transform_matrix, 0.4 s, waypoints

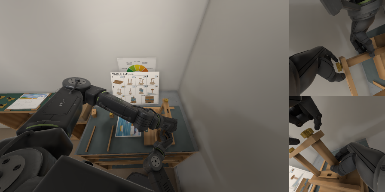R 406 -22 153, 91 33 -24, 28 -94 -20, 15, tips 13 24 104, 18 51 105, 4 52 105, -10 52 102, -23 48 92. L 411 -37 259, 78 -21 -59, 36 92 15, 25, tips 13 -13 104, 13 -65 105, 6 -36 62, -8 -33 55, -18 -33 50. Base. Head 17 46. Camera 130 24 722, 66 20 -72, 29 -96 0
right matrix: 0.292 0.284 0.913 0.406 -0.114 -0.938 0.328 -0.022 0.950 -0.199 -0.241 0.153; gripper: 0.015; thumb: 0.013 0.024 0.104; index: 0.018 0.051 0.105; middle: 0.004 0.052 0.105; ring: -0.010 0.052 0.102; little: -0.023 0.048 0.092
left matrix: -0.516 0.360 0.777 0.411 0.332 0.920 -0.206 -0.037 -0.790 0.152 -0.594 0.259; gripper: 0.025; thumb: 0.013 -0.013 0.104; index: 0.013 -0.065 0.105; middle: 0.006 -0.036 0.062; ring: -0.008 -0.033 0.055; little: -0.018 -0.033 0.050
base: 0.000 0.000 0.000
head: 0.290 0.807

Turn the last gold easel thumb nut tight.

right matrix: 0.292 0.284 0.913 0.405 -0.114 -0.938 0.328 -0.021 0.950 -0.200 -0.242 0.154; gripper: 0.000; thumb: 0.015 0.046 0.097; index: 0.017 0.037 0.100; middle: 0.004 0.046 0.103; ring: -0.009 0.050 0.102
left matrix: -0.522 0.361 0.773 0.412 0.336 0.920 -0.203 -0.038 -0.784 0.154 -0.601 0.259; gripper: 0.015; thumb: 0.012 -0.022 0.104; index: 0.012 -0.061 0.105; middle: 0.005 -0.036 0.062; ring: -0.008 -0.034 0.056
